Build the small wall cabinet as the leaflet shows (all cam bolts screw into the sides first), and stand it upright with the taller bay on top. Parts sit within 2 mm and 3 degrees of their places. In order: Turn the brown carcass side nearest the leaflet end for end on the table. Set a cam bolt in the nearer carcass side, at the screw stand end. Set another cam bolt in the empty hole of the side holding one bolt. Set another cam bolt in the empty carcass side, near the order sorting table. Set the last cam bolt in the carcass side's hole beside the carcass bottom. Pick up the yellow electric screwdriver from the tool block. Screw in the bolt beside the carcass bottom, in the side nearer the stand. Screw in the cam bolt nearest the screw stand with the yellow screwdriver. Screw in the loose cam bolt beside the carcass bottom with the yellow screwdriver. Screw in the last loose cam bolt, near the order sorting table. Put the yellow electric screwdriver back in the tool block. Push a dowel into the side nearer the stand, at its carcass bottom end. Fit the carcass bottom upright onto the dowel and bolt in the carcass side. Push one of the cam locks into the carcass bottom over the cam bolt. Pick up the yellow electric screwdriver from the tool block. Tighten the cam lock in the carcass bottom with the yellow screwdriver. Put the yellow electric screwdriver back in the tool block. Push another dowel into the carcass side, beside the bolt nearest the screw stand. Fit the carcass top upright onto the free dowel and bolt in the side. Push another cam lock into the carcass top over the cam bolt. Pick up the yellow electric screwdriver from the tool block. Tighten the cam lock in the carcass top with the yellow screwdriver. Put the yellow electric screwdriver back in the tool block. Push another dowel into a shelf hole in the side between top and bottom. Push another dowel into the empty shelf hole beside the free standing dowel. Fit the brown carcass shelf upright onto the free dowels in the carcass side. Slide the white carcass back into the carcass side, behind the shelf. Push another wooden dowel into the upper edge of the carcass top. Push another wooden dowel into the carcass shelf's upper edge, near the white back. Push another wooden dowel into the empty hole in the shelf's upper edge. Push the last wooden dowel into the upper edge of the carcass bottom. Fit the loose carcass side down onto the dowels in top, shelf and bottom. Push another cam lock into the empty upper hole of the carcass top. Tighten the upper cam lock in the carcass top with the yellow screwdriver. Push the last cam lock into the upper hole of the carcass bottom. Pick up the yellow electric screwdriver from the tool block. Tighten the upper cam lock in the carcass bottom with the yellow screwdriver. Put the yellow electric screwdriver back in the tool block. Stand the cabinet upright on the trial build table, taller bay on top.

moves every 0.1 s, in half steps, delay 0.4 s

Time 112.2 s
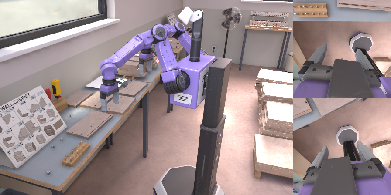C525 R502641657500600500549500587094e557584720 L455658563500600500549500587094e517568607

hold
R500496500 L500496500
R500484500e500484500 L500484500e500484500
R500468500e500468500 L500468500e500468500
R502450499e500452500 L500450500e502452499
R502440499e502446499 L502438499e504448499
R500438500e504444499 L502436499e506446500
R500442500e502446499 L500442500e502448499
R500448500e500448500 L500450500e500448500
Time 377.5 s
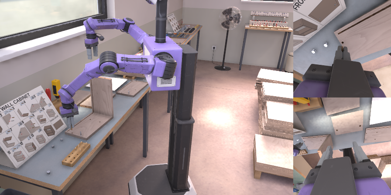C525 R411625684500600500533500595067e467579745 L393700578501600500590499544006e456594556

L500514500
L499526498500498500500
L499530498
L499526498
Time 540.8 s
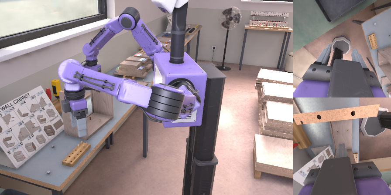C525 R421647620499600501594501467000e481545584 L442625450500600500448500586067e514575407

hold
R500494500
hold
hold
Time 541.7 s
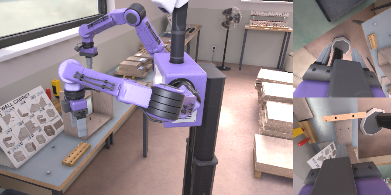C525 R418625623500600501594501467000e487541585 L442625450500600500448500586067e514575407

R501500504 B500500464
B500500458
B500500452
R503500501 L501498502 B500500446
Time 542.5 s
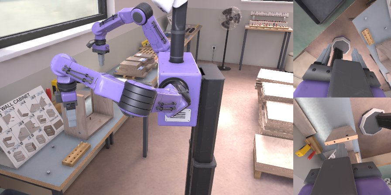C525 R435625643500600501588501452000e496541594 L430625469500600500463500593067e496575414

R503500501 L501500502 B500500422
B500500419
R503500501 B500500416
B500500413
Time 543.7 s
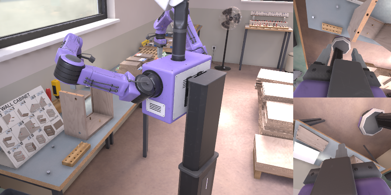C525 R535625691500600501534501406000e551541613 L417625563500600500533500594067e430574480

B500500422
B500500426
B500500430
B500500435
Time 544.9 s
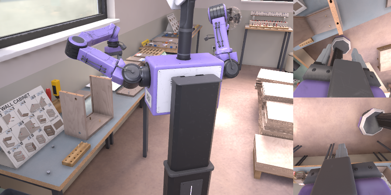C525 R626625671501600500476501403000e595541598 L456625631500600500580500560067e420575555

L497500499
B505500500
R498500501 B514500504
B526500506
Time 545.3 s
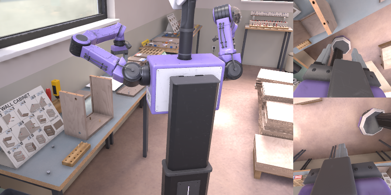C525 R634625667500600500470501404000e599541596 L462625636500600500584500555067e421575562

B536500508
B546500510
B554501513
B561501514
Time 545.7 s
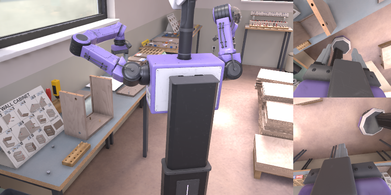C525 R633624669501600501470501405000e599541598 L462624638500600501584500555067e421575565

B566501514
B569501513
B571501515
B570501514
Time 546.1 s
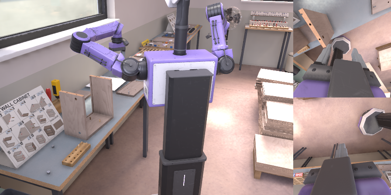C525 R625625692500600501473501404000e594541617 L455625656500600500582500557067e418575579

B567501514
B562501513
L500498494 B557501511
B549500509
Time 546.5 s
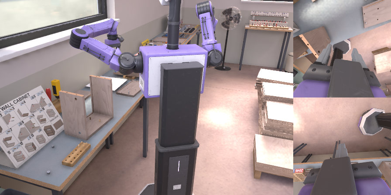C525 R614625723501600501477501403000e586541646 L445625681500600500580500560067e411575601

B540500508
B529500507
B518500505
hold
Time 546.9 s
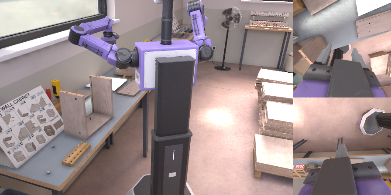C525 R602625751501600500481500402000e577541673 L435625702500600500577500563067e404575622

hold
hold
hold
hold
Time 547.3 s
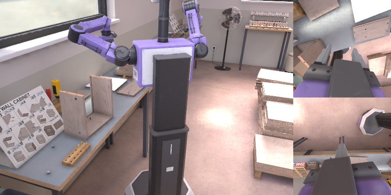C525 R597625763501600500482500402000e572541687 L431625711500600500576500565067e400575632

hold
hold
hold
hold
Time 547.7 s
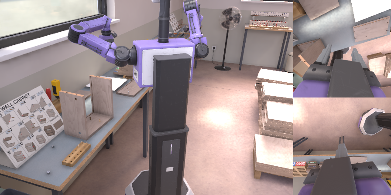C525 R598625762501600501482501402000e572541687 L431625710500600500576500565067e400575632

hold
hold
L496504501500500500522
L479524498500494500500
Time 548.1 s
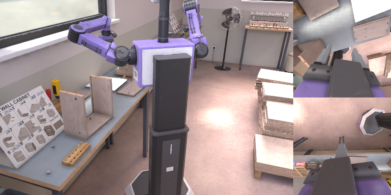C525 R598625762501600501482501402000e572541687 L431625710500600500576500565067e400575632

L458548492500490500500
L432578490500484500500
L414596487500480500500
L406608488500476500500
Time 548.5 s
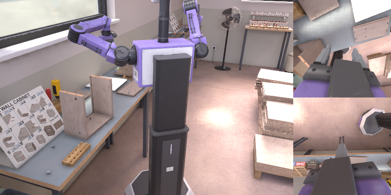C525 R598625762501600500482501402000e572541687 L430626710500600500576500565089e400575632

L403610486500476500500
L403610486500476500500
L403610486500476500500
L403610486501476502500
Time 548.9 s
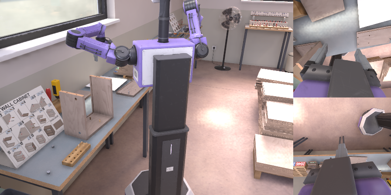C525 R598625762501600501482501402000e572541687 L417641708500600500568500573089e396583627

L402612487501476502500
L402612487501476502500
L402612487500476500500
L402610487501476502500
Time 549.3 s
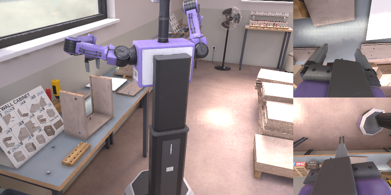C525 R598625762501600501482501402000e572541687 L400660706501600500557500582089e394591624

L402610487503476501500
L406604488503476501500
L415596489503478501500
L431578493501482502500
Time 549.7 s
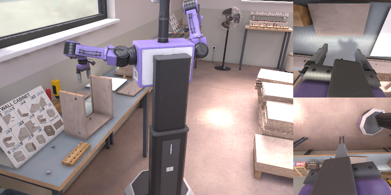C525 R598625762501600501482501402000e572541687 L383680703501600499544501590089e394596626

L448558495501488502500
L470532499
L488514502
hold
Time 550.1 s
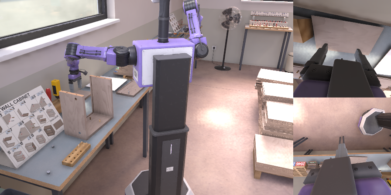C525 R598625762501600501482501402000e572541687 L369696701500600500533500594089e394600631

hold
hold
L497518503
L495536504
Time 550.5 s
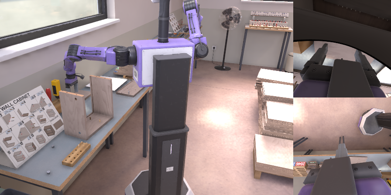C525 R598625762501600501482501402000e572541687 L364702701500600500529500596089e395604636

L495546504502502499500
L497542505
L499534503
L498526501500500500500
L498514501
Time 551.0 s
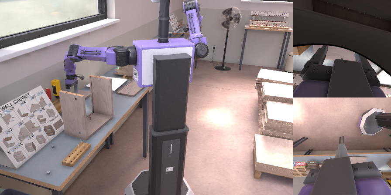C525 R598625762501600501482501402000e572541687 L364704701500600500529500596089e396605638

L500514500
hold
hold
hold
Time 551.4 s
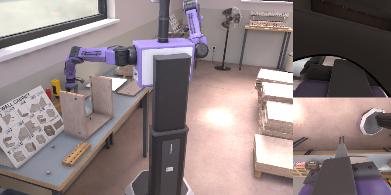C525 R598625762501600501482501402000e572541687 L363710702500600500530500595089e397608641

L500516500
L513518502500504500500
L538518507500510500500
L563518507499518498500
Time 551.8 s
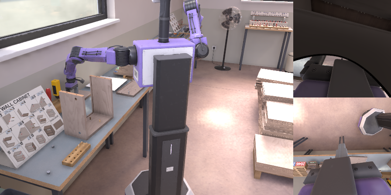C525 R598625761500600501482501402000e572541687 L363710702500600500530500595089e397609641

L578518501500522500500
L579518490500524500500
L579518484500526500500
L577518478499526498500
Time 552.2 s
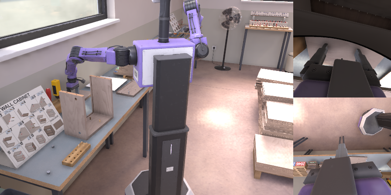C525 R598625761500600501482501402000e572541687 L367710703500600500533500594089e397608641

L579520477499526498500
L581520477499526498500
L581518477500524500500
L578518475500524500500
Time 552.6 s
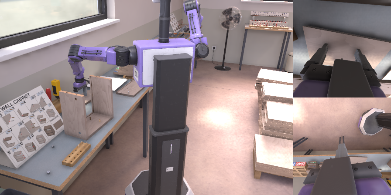C525 R598625761500600501482501402000e572541687 L382710702500600500548500588089e395604637

L576518474500524500500
L576520474499524498500
L571520473499524498500
L554518479499518498500
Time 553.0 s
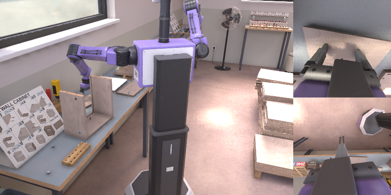C525 R599625761500600501482501402000e572541687 L394710699500600500559500581089e395603634

L529518487
L510518493
hold
hold
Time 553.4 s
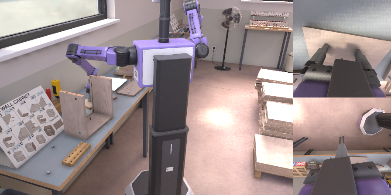C525 R599625761500600501482501402000e572541687 L408710695500600500571500571089e394602632

hold
L513518488500506500500
L532518475500514500500
L552518465499522498500
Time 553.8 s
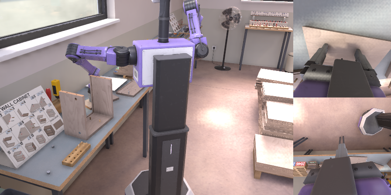C525 R598625762500600501482501402000e572541687 L409710695500600500572500569089e394602632

L562518464500524500500
L568518468500524500500
L570518470500524500500
L571518471499524498500
L574518470499522498500
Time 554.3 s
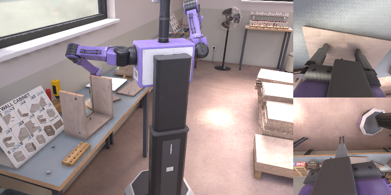C525 R598625762500600501482501402000e572541687 L414710692500600500577500564089e394601631

L575516472500522500500
L573516471500520500500
L571516471500518500500
L570516470499516498500
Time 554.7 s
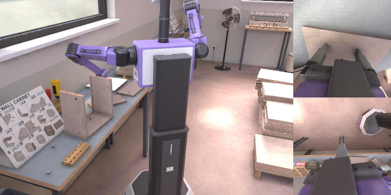C525 R598625762500600501482501402000e572541687 L427710687500600500586500551089e395601633

L573518464499514498500
L570516463500512500500
L566516458502508499500
L561516454500506500500
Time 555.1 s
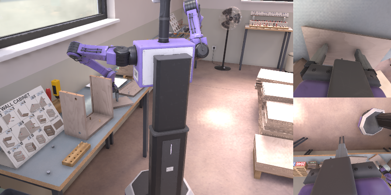C525 R598625762501600501482501402000e572541687 L440710683500600500591500541089e396600638

L553516450
L550516446499502498500
L538516454
L521516473
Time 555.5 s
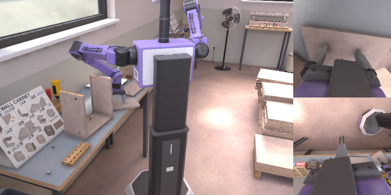C525 R598625761500600501482501402000e572541687 L451710678500600500594500535089e397601643

hold
hold
hold
hold
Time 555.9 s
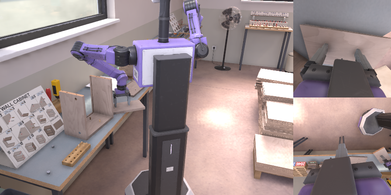C525 R598625761500600501482501402000e572541687 L461710669500600500594500534089e399603647

R475520481492506507540 L496490499
R449544459483510514540 L496466501
R421572435473516521535 L499440509e490470469
R410584421467520527500 L503426516e493464473
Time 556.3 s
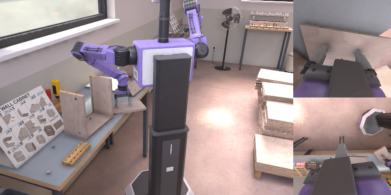C525 R598625762500600501482501402000e572541687 L462710669500600500594500534089e399603647

R403592413463524530500 L510418537e498460486
R401594412462524533500 L512410559e504454501
R396596411462524533500 L511400582e516448516
R395596412462524533500 L507392594e516446516
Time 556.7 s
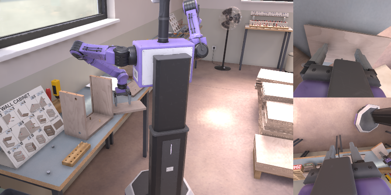C525 R591631756494600493478492403047e572541687 L461706669501600500594499534089e398600645

R395594412462524531500 L500384599
R395592412460524534500 L492380595
R395592414462524533500 L480376588
R398592415462524533500e530574574 L465374582
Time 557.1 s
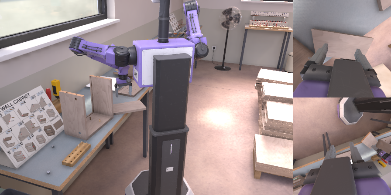C525 R574647741474593473469466411047e573544692 L462690677500600501594499534089e398593643

R398590415462524531500e527588578 L449372571
R396590417462526531500e527604578 L433374559
R396588417462526533500e530622576 L418376547
R399590419464526532500e526640569 L409380537
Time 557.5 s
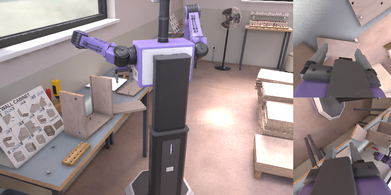C525 R556664725453578458466440427047e578551702 L461670694501600501594499534089e401583644

R399590419464526532500 L406386528
R399590421463526530500 L408398521
R400590422463526530500 L420418513
R403588424463526530500e499688509 L438438509
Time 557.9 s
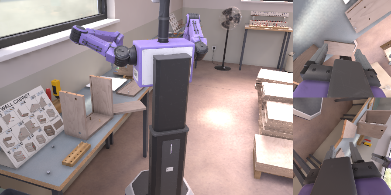C525 R538679711434556451470419449047e582568716 L451647705501600501594499534089e401577638

R408586426463524530500e486688488 L461466504
R413580431467524527500 L482484502
R428568443472520524500
R446552456480516517500
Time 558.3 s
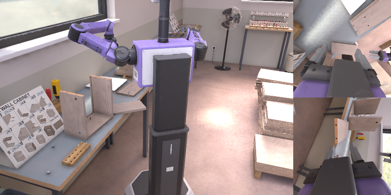C525 R520695696418531451481406473047e585596725 L435629709501600501594498533089e401573632

R469532474488510510500
hold
hold
hold
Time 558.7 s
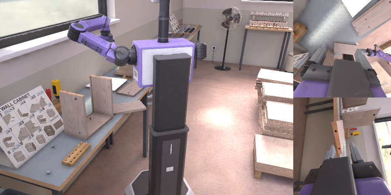C525 R504708684409506459495400495047e582627721 L431624710501600501594499534089e401572630

hold
hold
R474500489500500500492
R445500480
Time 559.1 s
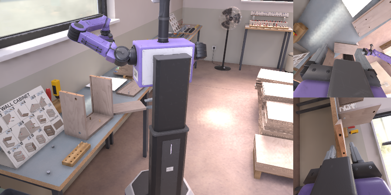C525 R500712681407500463500400500047e581635718 L431624710500600501594499534089e401572630

R421500470
R417500470e447518483
R424500472e451516484
R435500474e455514485
R448502481
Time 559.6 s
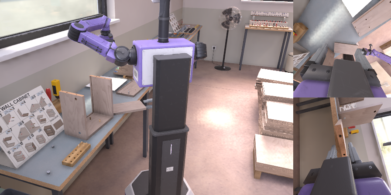C525 R497712680407500463500400501039e579636717 L431624710500600501594499534089e401572630

R457500484
R474500489
hold
R497500499
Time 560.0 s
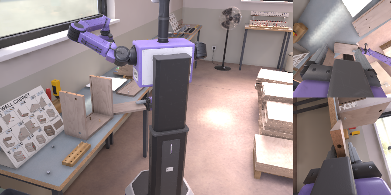C525 R483713674407500463500400501039e571639714 L430625710501600501594499534089e401572630

R500500500500500500461
hold
hold
hold
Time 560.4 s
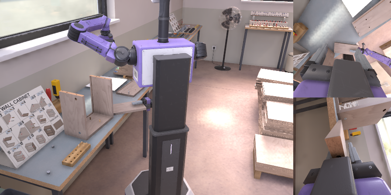C525 R477713672407500463500400500039e567641712 L430624710501600501594499534089e401572630

hold
hold
R500480500
R503458501
R515444508501500502500
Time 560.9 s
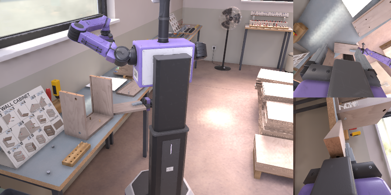C525 R477712672407500463500400500022e567641712 L431624710500600501594499534089e401572630

R535446512
R565456526504498505500e541452529
R587460536506492505500
R582456541514484506500
R562446537523474507500
